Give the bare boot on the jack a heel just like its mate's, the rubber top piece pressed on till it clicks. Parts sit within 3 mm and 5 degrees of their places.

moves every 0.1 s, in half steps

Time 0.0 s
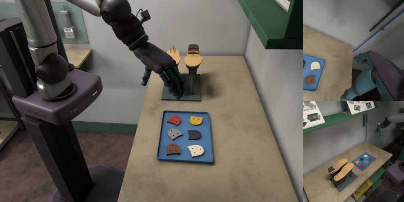C537 R501593393500600500589500455096t515488623i521606624m504606625r487607622l472604602e401515444

R497498500
hold
Ri501500500r500489501l500498501
Ri502500500m501500500r500458494l502476507
Rm502500500r502436467l506446496
Rm502500500r503447447l507438468
Ri501500500r502476454l504461454
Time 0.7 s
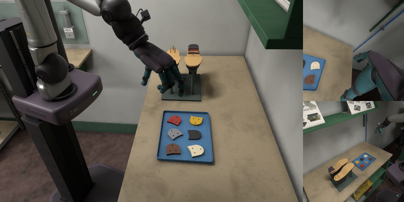C537 R501593393500600500589500455096t515488623i523605624m505606625r488552604l476565606e401515444

Rr501496475l502487462
Rl500501484
R499500499t500501500i500499500m500499500r500500496l501500495
R500516503500502500500t500512501i500485501m500488500l501500497
R502540510499506499500i500485501
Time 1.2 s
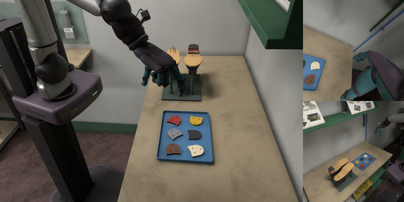C537 R501593393500600500589500455096t515489623i524604625m506606625r490540567l479539561e402515444

R505572521499518499500t500514501i500487500m500488500l500500499
R508600529499532499500t500511500i500496500m500488500
R512620535501544499500t500506500i500495500m500495500e564506507
R513626536501552499500t500505500m500495500
R513630536501556499500t500505500i500497500
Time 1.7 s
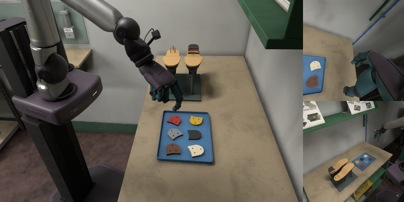C537 R503613398500600500578500437066t515506624i524586625m506588625r490540566l479539560e410515444

R515638540500560500500t500502500m500497500
R516648542499566499500t500509500i500495500m500495500r500500499l500500499
R516658545499570499500t500499500i500499500m500499500r500500501l501500500
R518666546499574499500r500500501
R516666545499574499500i500502500r500500501
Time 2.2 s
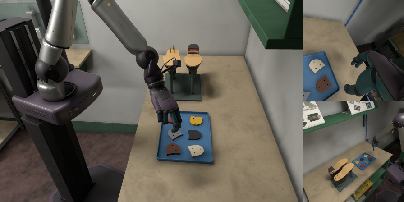C537 R506643407500600500542501409059t515511624i524584625m506585625r490540566l479539560e440527460

R516666545499570499500
R512650541499558499500i500501500
R507624534499540499500
R504586522500522500500
R502548513
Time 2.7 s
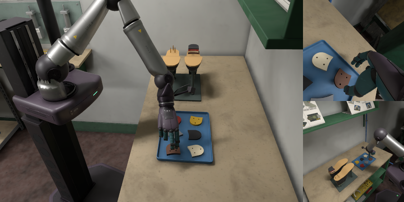C537 R509670414500600499507499400062t515509624i524585625m506585625r490540566l479539560e462550475

hold
hold
hold
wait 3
R496496499
hold
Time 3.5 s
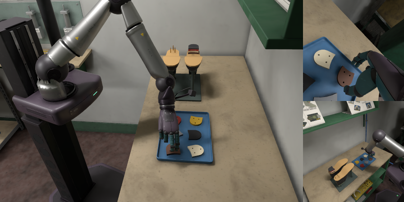C537 R509674415500600500505500400062t515509624i524585625m506585625r490540566l479539560e464552475

hold
hold
R496520499
R494540500500502500500
R494552500
R497546500
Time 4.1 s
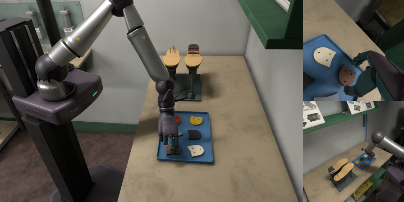C537 R509678415500600500505500400062t515509624i524585625m506585625r490540566l479539560e466556476

R497534500
R496522499
hold
hold
hold
Rt500505500i500495500m500495500
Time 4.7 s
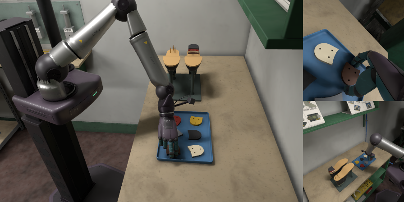C537 R509684415500600500504500400062t515508624i524585625m506585625r490540566l479539560e468560477

hold
Ri500495500
Rt500501500i500495500m500495500
Rt501500500i500501500m500495500
Rt500501500i500499500m501500500
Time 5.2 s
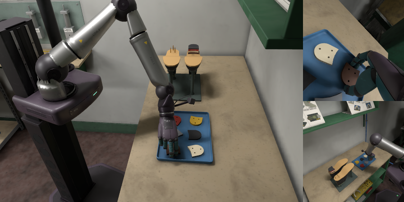C537 R509684415500600500504500400056t515509624i524581625m506580625r490540566l479539560e468560477

Rt500506500i500499500m501500500r500500499l500500499
Ri500498500r500500497l500500498
Rm500499500l500500497
R499500499i500497500m499498500r500500497
hold
Rr500501498l500501498
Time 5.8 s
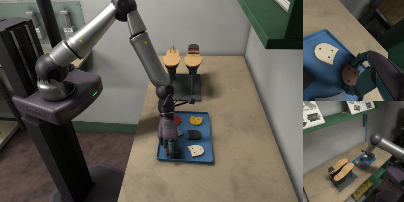C537 R509684415500600500504500400055t515510624i524580626m506581625r490540562l479540556e468560477

hold
hold
R497474500e488476492
R497444506e473452489
R498404528e446420494
R500376557500504500500e422406502
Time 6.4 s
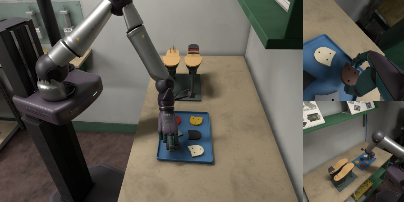C537 R509675417500600500504500400055t515511624i524580626m506581625r490541561l478540555e464554476

R503364589500506500500e407404513
R502364610500508500500e403414514
R503366622500510500500
R502368629500510500500
R500372633500510500500
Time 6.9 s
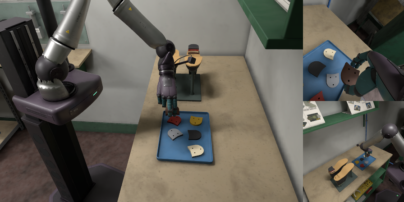C537 R510648440500600499498499400055t515511624i524580626m506581625r490541561l478540555e445536479

R502380640500510500500
R504392647501510501500
R504404656501510501500
R503422665501510501500
R504438674500510500500
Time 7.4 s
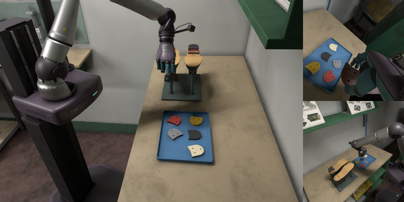C537 R511627470500600499492499400055t515511624i524580626m506581625r490541561l478540555e435532483

R504456680500510500500
R504472680500510500500
R504486680501508501500
R504494671501506501500
R502498643
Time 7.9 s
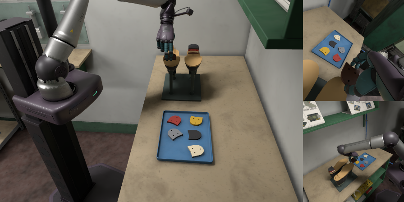C537 R512622506500600499486499401055t515511624i524580626m506581625r490541561l478540555e437542495

R501500609
R499500567
hold
hold
hold
hold
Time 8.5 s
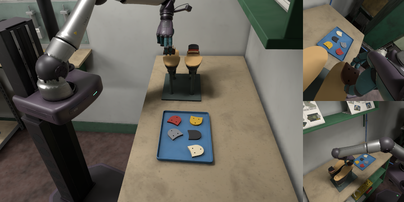C537 R512623517500600499485499401055t515511624i524580626m506581625r490541561l478540555e440549501

Rt502505500r500501499 B500501500
B498507500
B493519500
B488534500
B485545500
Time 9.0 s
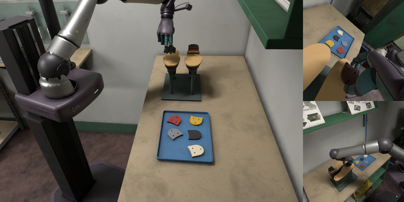C537 R513622524500600500485500401055t516511625i524580626m506581625r490542561l478540555e442550508

Rt499505500 B483551500
B483552500
B484548500
B487540500
B490529500
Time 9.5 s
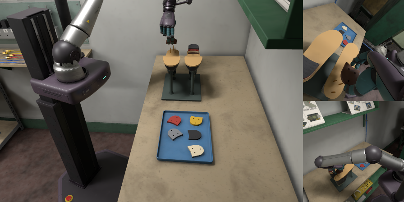C537 R517623551500600499485499401055t515511625i524580626m506581626r490542561l478540555e445549534

B495515500
hold
hold
hold
hold
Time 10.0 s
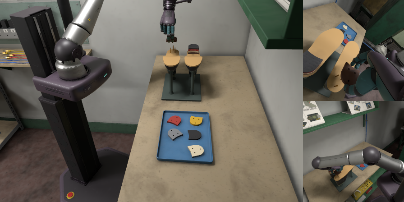C537 R517622554500600500485500401055t515511625i524580626m506581626r490542561l478540555e445549538

hold
hold
hold
R502514504
R506528508
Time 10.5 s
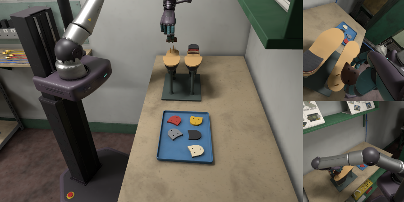C537 R518623555500600499485499401055t515511625i524580626m506581626r490542561l478540555e446550538

R508542510
R506544508500498500500
R502536504
R500528503
R499518499501500499500
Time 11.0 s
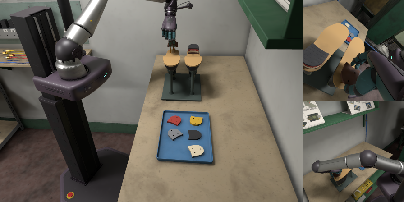C537 R519631557500600499486499401055t515511625i524580626m506581626r490542561l478540555e448554540

R499514499
R499510499
R497508500
R496508499
R497506497
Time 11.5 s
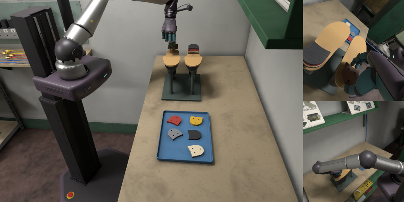C537 R519634557500600500486500401055t515511625i524580626m506581626r490542561l478540555e448555541

R497504497
hold
hold
hold
R499508499
R497518500
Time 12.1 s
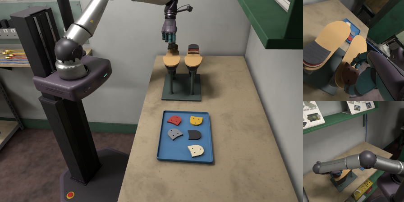C537 R519634556500600500486500401055t515511625i524580626m506581626r490542561l478540555e448555541

R497528500
R497528500
R497524497
R497518497t500503500i499498500m501498500
Rt500501500i500499500m500499500
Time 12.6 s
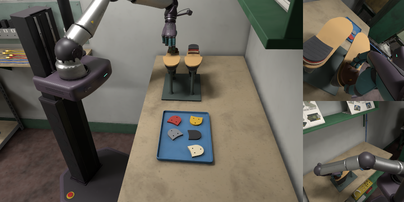C537 R519640556500600500486500401055t515511625i524580626m506581626r490542561l478540555e449557542

R499504499t500499500i500501500m500501500
Rt500497500i500503500m499503500
Rt500496500i500505500m500505500
hold
Rt500499500i500503500m500503500r500500502l500500502
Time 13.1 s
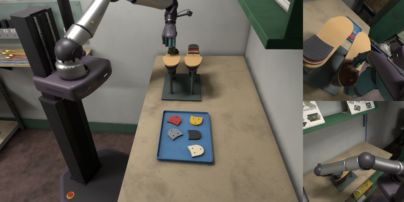C537 R519641556500600500486500401063t515507625i524585626m506585626r490542561l478540555e449557542

hold
Rm500501500
Rr500500502l500500502
hold
Rr500500502
hold
Rr500499501l501499501
Rr500499501
R496486499t500502500m500498500
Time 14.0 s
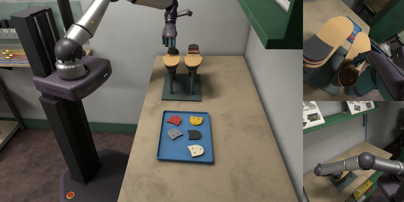C537 R519641556500600500486500401064t515507625i524586626m506586626r490541565l479539559e449557542

R496460499t500504500i500499500r500500499l500500498
R498432490t500501500i500500499r500500501l500500501
R500412473t500503500i500498500m500498500r500500499l500500499
R504418439500498500500t500501500i500500499r500500501l500500501
R507442398500496500500t500500499i500499501m501500500
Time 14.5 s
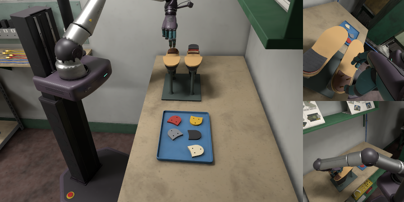C537 R520627551500600500486500401059t515510625i524585625m506584626r490540565l479539559e447551538

R509468359500494500500t500499500i500499500
R511488337500490500500
R510496325499490501500
R510498323499488501500
R510498323499488499500
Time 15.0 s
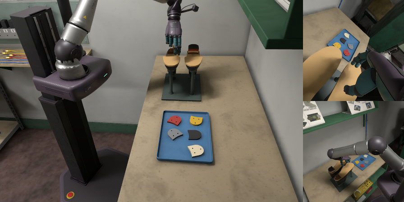C537 R523625519499600500493500400060t515509625i524584625m507584626r490541566l478539559e444538526

R510498323499488499500
R512498321499488499500
R512498321500488500500
R512500321500488500500
R510504323500488500500
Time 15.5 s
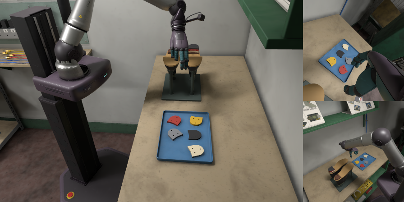C537 R526625483499600500502500400060t515509625i524584625m507584626r490541566l478539559e444531514

R510514323499488499500
R510526325499486499500
R509544330499486499500
R508564337499488499500
R507584347499488499500
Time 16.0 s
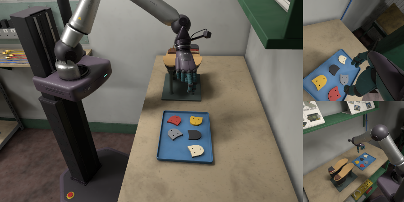C537 R529633448499600500511500401060t515509625i524584625m507584626r490541566l478539559e452532502

R508604358499488499500
R507620371499488499500
R506632384500488497500
R505638394500490497500
R505638399500490497500
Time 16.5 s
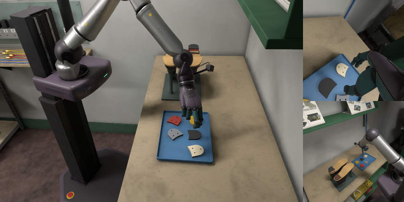C537 R531658423499600500519500402060t515509625i524584625m507584626r490541566l478539559e469545492

R506626413
R504604430
R502570453
R500538476
hold
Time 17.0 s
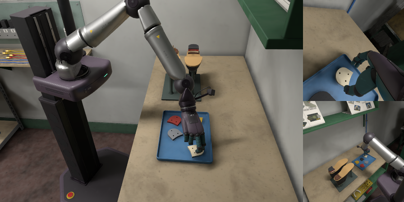C537 R532675412500600500521500402060t515509625i524584625m507584626r490541566l478539559e480559483

R497504497500500500500
hold
hold
R497518500
R499536501
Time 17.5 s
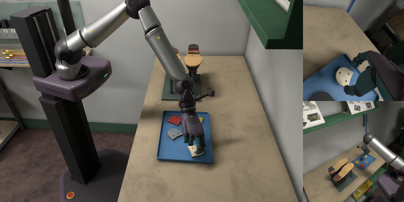C537 R531676412500600500521500402060t515509625i524584625m507584626r490541566l478539559e481560483

R499546501
R500544500
R499532499
R497522500
hold
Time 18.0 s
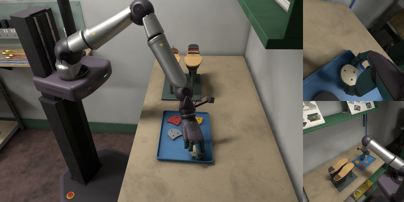C537 R532684412500600500521500402060t515509625i524584625m507584626r490541566l478539559e484566483

hold
Rm499500500
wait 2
R496502499t500504500i500495500m500495500
hold
Ri500495500m500495500
Rt500504500i500495500m500495500
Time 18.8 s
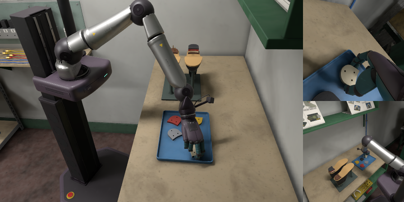C537 R532684412500600500521500402054t515510625i524579625m506580625r490541566l478539559e484567483

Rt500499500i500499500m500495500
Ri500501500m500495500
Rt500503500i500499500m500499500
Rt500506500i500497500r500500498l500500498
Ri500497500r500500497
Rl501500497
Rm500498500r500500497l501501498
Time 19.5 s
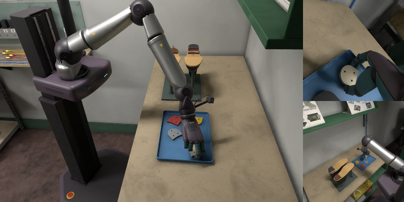C537 R532684412500600500521500402053t515510625i524578626m506579625r490541563l479539557e484567483

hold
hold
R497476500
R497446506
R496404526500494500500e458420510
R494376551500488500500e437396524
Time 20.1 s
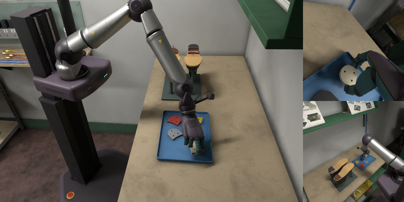C537 R532677413500600500522500402053t515510625i524578626m506579626r490541561l479540556e481561484

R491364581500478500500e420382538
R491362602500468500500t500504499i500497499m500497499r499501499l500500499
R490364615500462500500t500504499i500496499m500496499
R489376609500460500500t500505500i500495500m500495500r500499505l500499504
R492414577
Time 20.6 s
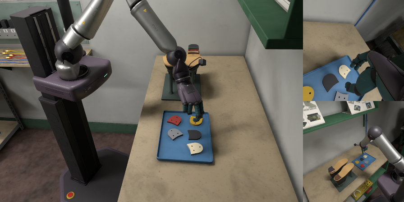C537 R531653430500600499539499408041t515517624i524573625m506574625r490541561l479540555e462538492

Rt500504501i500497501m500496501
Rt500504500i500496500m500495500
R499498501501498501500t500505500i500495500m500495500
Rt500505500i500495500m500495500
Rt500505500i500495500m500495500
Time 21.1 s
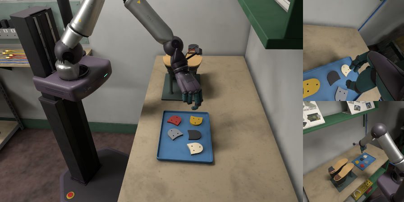C537 R530645437500600499547500412027t515524625i524566625m506567625r490540566l479539560e457534493

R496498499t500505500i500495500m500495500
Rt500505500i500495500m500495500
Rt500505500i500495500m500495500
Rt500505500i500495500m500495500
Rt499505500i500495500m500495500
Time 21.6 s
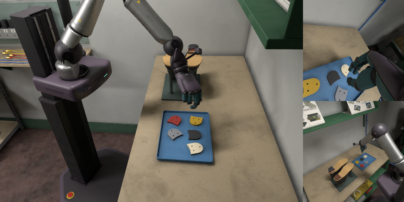C537 R530645437500600500547500412013t516531625i524559626m506559626r490540566l479539560e457533493

Rt499505500i500495500m500495500
Rt500505500i500494500m500495500
Rt500506500i500494500m500494500
R498508493500502500500t500490500i500513500m500513500
R498526479500506500500t500477500i501528501m500524500
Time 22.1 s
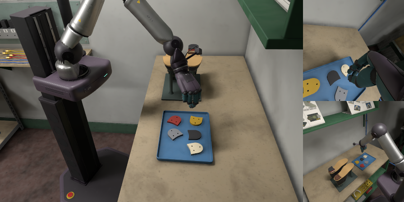C537 R530645437500600500547500412001t515537625i524553626m506554626r490540566l479539560e457534493

R498554458500514500500t500470500i500529500m500531500
R500584435500526500500i499522499m500522500
R499606418499536499500t500489499m500512499
R499620407500542497500
R497614411500538497500
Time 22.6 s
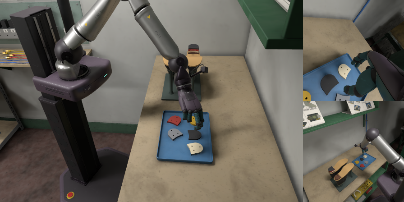C537 R530661425500600500531500405062t515508624i523586626m506586625r490540566l479539560e471547491

R497594427500528500500t500499500
R495566449500518500500
R496536472
hold
hold
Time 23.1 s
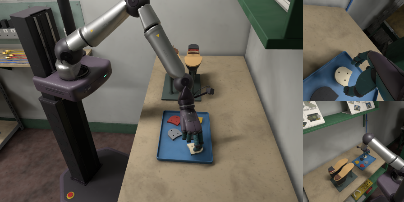C537 R530675415500600500518500402064t515507624i523586626m506586625r490540566l479539560e480559486

hold
hold
R497516500
R499536501499498499500
R499546501
R500544500
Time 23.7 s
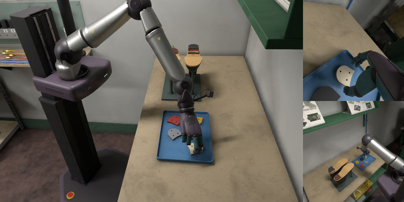C537 R530679415500600499518499402064t515507624i523586626m506586625r490540566l479539560e482563486

R499532499
R497522497
hold
R497504500
hold
hold
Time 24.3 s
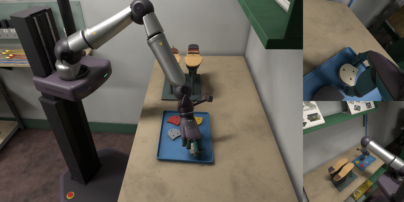C537 R530684415500600499518499402064t515507624i523586626m506586625r490540566l479539560e484567487

Rt500505500i500496500m500495500
hold
Rt500505500i500496500m500495500
Rt500505500i500495500m500495500
Rt500505500m500495500
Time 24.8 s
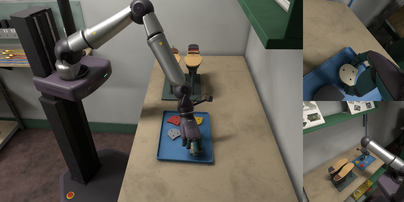C537 R530684415500600499519499402055t515510624i523580626m506580625r490540566l479539560e484566487

Ri500495500m500495500
Rt501500500i500499500m500501500
Rt501505500i500498500m500499500r500501499l500500499
Rr500500497l500500498
Rm500498500l500500497
Rt500506500r500500497
Rm500498500l501501498
